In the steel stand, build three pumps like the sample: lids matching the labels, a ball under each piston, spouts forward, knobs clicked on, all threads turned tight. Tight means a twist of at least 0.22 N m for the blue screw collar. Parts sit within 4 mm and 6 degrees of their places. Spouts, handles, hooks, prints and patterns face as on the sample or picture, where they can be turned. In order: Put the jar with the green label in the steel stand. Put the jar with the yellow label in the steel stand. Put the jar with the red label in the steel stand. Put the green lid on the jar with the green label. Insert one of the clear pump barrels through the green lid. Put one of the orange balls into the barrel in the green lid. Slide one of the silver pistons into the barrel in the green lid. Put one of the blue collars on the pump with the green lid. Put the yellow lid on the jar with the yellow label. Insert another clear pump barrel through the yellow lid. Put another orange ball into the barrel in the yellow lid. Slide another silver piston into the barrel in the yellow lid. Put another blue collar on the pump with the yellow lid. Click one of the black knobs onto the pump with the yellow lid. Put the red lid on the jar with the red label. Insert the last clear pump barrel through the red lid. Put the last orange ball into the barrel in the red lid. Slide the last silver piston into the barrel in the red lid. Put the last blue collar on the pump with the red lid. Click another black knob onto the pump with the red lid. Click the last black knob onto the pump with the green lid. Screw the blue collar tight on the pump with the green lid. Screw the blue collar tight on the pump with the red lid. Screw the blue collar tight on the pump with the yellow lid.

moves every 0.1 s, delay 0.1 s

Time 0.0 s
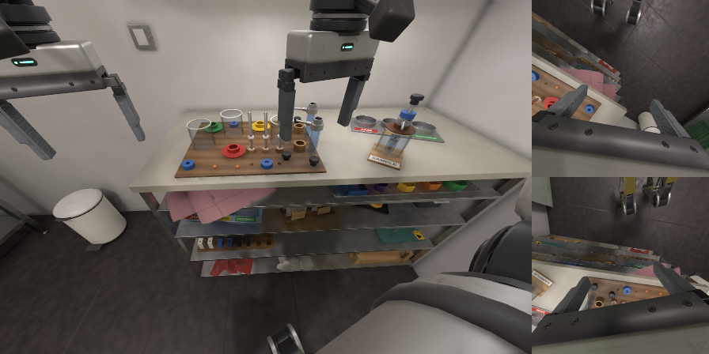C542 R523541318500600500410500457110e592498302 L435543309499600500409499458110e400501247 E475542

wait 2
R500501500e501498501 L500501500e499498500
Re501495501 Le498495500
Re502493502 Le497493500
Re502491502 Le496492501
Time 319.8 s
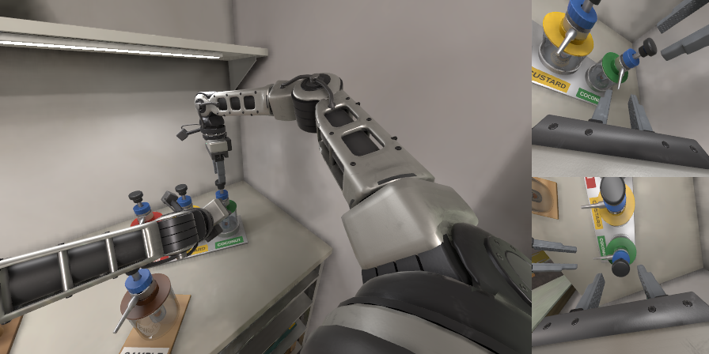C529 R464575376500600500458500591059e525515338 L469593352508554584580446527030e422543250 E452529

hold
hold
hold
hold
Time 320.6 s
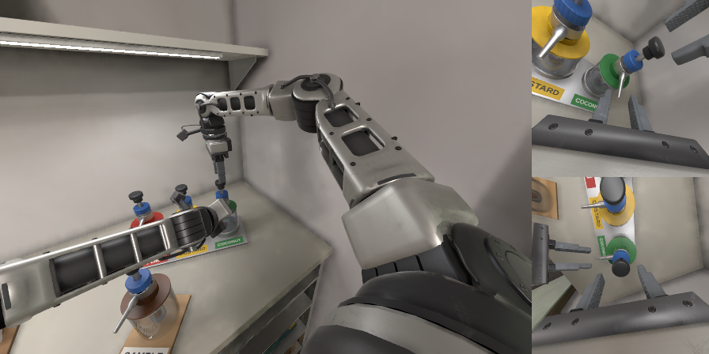C529 R464575376500600500458500591059e526515338 L469596357508554584580447527030e427546252 E452529

hold
hold
R499508500 L500502504
R499517500 L500505508
R500523501 L501507510
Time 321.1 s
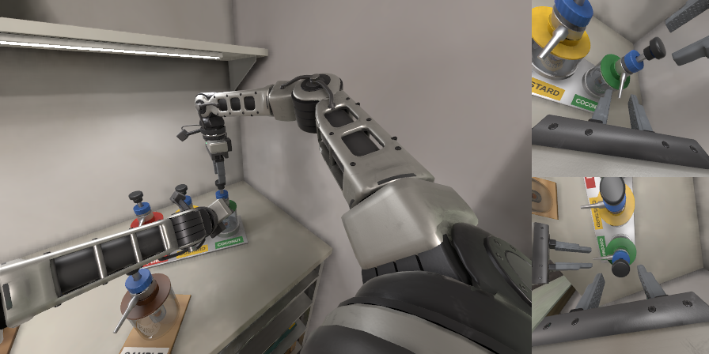C528 R464576376500600500458500591059e525516338 L469596357508554584580447527030e427546253 E452529

R500524501 L500506510
R499525500 L500505510
R498525500 L501505509
R499521500
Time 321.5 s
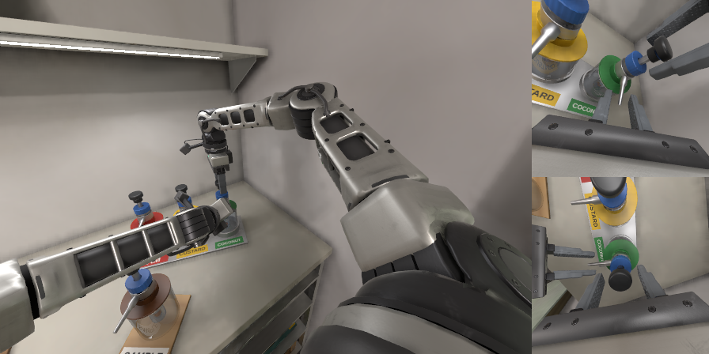C529 R464586376500600500458500591059e525519339 L469599362508554584580447527030e432548255 E452529

R500515501 L500501501
R500508500
hold
hold
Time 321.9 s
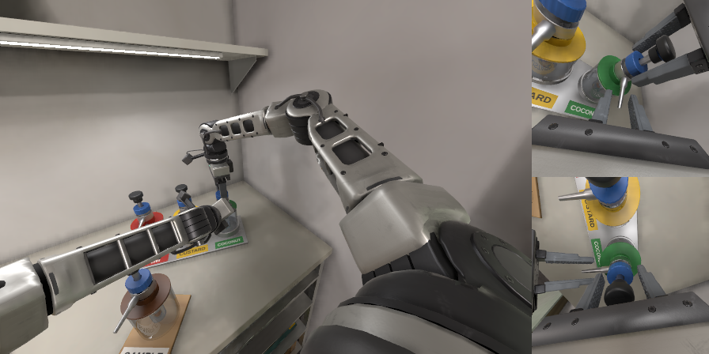C529 R464593376500600500458500591059e524522340 L469600363508554584580447527030e433549255 E452529

R500500500500500500460 L500500500500500500470
R500500500500500500460
R500500500500500500460
R500500500500500500490
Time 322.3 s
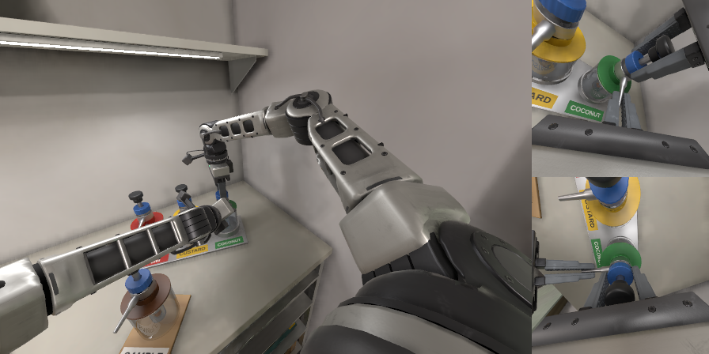C529 R464593376500600500458500591041e524522340 L469600363508554584580447527006e433549255 E452529

R500499500500500500490
R500499500500500500490
hold
hold
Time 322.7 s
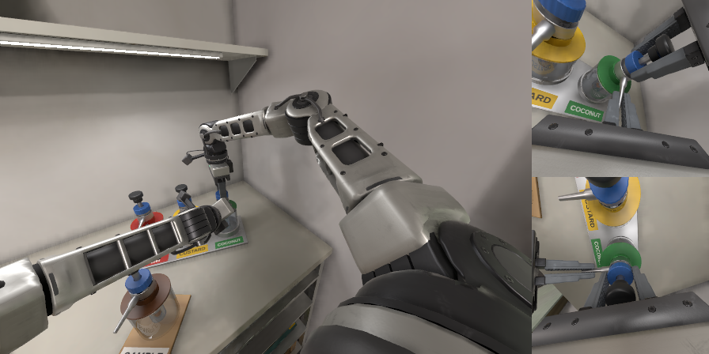C529 R464593376500600500458501591041e524522340 L469600363508554584580447527006e433549255 E452529

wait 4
R500499499 L500500500
hold
hold
R500500499500508500500
R500500499500519500500
R500500499500534500500 L500500500
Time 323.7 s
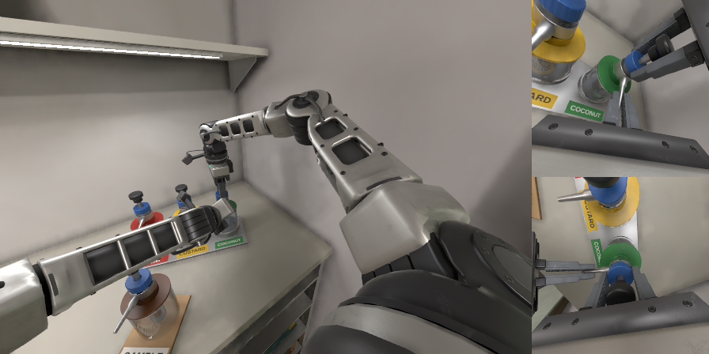C529 R464593376500600500462500593041e524522340 L469600363508554584580447527006e433549255 E452529

R500500499501547500500
R500500500501553500500
R500500500500554500500
R500500500500554500500
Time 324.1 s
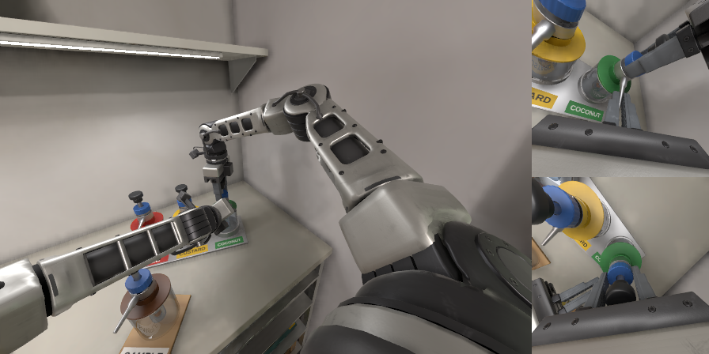C529 R464593376500600500524500597041e523519339 L469600363508554584580447527006e433549255 E452529

R500500500500554500500
R500500500500554500500
R500500500500554500500e496495497
R500500500500554500500e499498499
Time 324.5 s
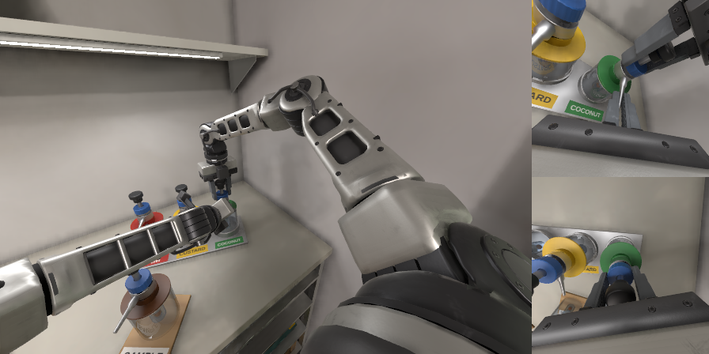C529 R464593376500600500587500550041e520516337 L469600363508554584580447527006e433549255 E452529

R500500499500554500500e500499500
R500500499500554500500e501501501
R500500499500554500500
R500500500499554500500e499501500
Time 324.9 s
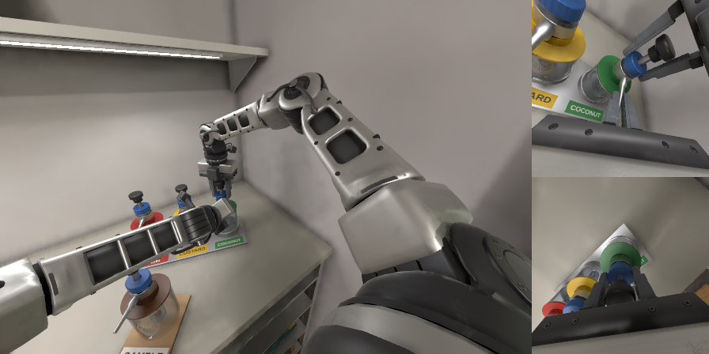C529 R464593376500600501596501471041e520515337 L469600363508554584580447527006e433549255 E452529

R500500500499554500500e500502501
R500500500500555500500e500501501
R500500500500555500500e500500500
R500500499499554500500e500501500
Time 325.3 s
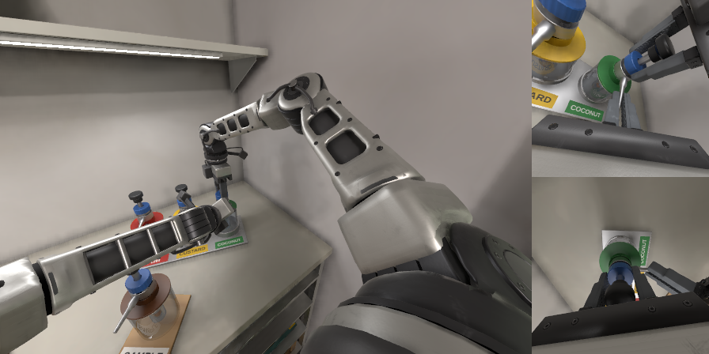C529 R464594376500600501545501411041e520516337 L469600363508554584580447527006e433549255 E452529

R500500499499550500500e500501500
R500500499499532500500
hold
hold
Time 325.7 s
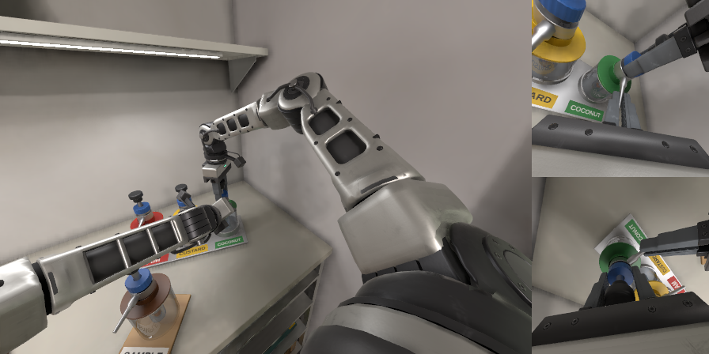C529 R464593376500600501480501402041e520515337 L469600363508554584580447527006e433549255 E452529

hold
R500500500500500500513
hold
hold
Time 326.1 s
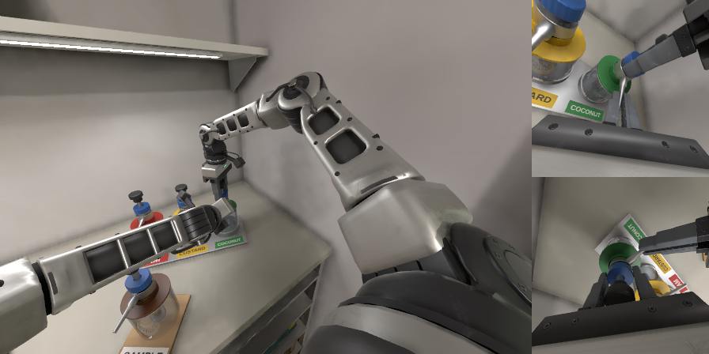C529 R464593376500600501478501402054e520515337 L469600363508554584580447527006e433549255 E452529

R500500500499500500500
R500500500499488500500
R500500500500466500500
R500500500500451500500
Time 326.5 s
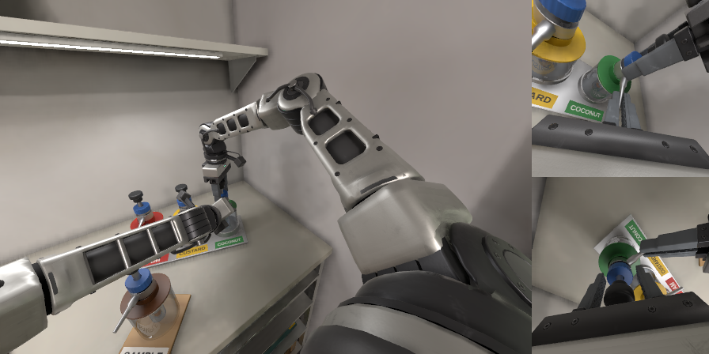C529 R464593376500600500492500400054e520516337 L469600363508554584580447527006e433549255 E452529

R500501500500447500500e506508504
R500500501500446500500
R501500501500446500500
R500500500500446500500
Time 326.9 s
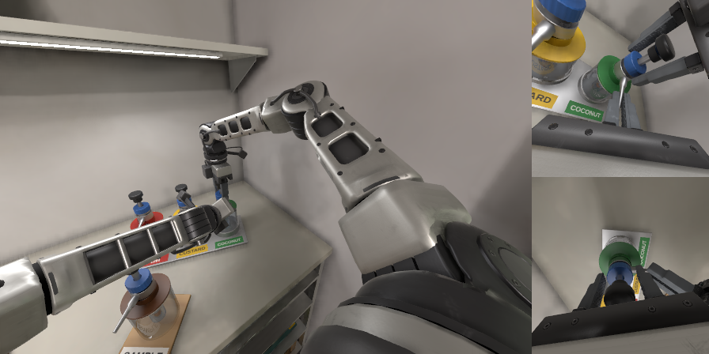C529 R463593376500600500566500425054e522518338 L469600363507554584580447527006e433549255 E452529

R500501500500446500500e505507503
R500500500500446500500
R500500500500446500500
R500500500500445500500
